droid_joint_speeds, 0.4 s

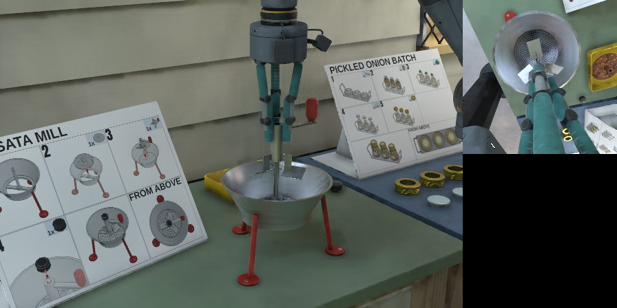R joints -38 -17 22 81 -27 92 -94, 396 407 248, -1 0 -100, 85 53 -1, 21. Torso joints 691. Base. Camera -533 1088 616, 80 -50 -34, -53 -85 0

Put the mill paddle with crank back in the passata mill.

[0.01, -0.01, 0.00, 0.08, 0.05, -0.11, 0.05, 0.89, 0.000, 0.000, 0.000, 0.000]
